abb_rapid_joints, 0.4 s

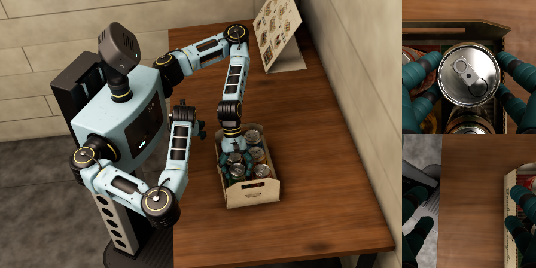R joints 88 13 -80 125 -80 70 -103, 203 107 210, -28 40 -87, 83 56 0, 82, tips 19 -49 131, 19 49 131, -19 49 131, -19 -49 131. L joints 103 57 -112 134 -105 50 -65, 401 81 128, 27 -41 -87, -83 -55 0, 51, tips 19 33 130, 19 -34 131, -19 -34 131, -19 33 131. Torso joints 632. Base. Camera 842 -792 1353, -38 58 -72, 88 46 -9
T_ROB_R: MoveAbsJ [88.3,13.4,-80.4,124.7,-79.6,70.2,-103.4], vmax, fine, tool0;
T_ROB_R: g_MoveTo 81.7;
T_ROB_R: Set_thumb [18.6,-49.1,130.7];
T_ROB_R: Set_index [18.6,48.8,130.8];
T_ROB_R: Set_middle [-18.6,49.0,130.7];
T_ROB_R: Set_ring [-18.6,-48.9,130.8];
T_ROB_L: MoveAbsJ [103.0,56.9,-111.7,134.1,-104.9,50.0,-64.6], vmax, fine, tool0;
T_ROB_L: g_MoveTo 51.1;
T_ROB_L: Set_thumb [19.0,33.3,130.2];
T_ROB_L: Set_index [18.6,-34.0,130.8];
T_ROB_L: Set_middle [-18.6,-33.6,130.8];
T_ROB_L: Set_ring [-18.6,32.7,130.6];
Set_torso [632.1];
Set_base [0.0,0.0,0.0];

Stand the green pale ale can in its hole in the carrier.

T_ROB_R: MoveAbsJ [88.4,13.4,-80.3,124.7,-79.5,70.2,-103.3], vmax, fine, tool0;
T_ROB_R: g_MoveTo 81.5;
T_ROB_R: Set_thumb [18.6,-48.9,130.6];
T_ROB_R: Set_index [18.6,49.2,130.8];
T_ROB_R: Set_middle [-18.6,49.3,130.7];
T_ROB_R: Set_ring [-18.6,-49.2,130.8];
T_ROB_L: MoveAbsJ [100.5,56.3,-113.8,133.4,-109.3,48.0,-63.2], vmax, fine, tool0;
T_ROB_L: g_MoveTo 38.6;
T_ROB_L: Set_thumb [19.0,34.4,130.2];
T_ROB_L: Set_index [18.6,-35.0,130.8];
T_ROB_L: Set_middle [-18.6,-34.7,130.8];
T_ROB_L: Set_ring [-18.6,33.7,130.6];
Set_torso [631.0];
Set_base [0.0,-0.1,0.0];
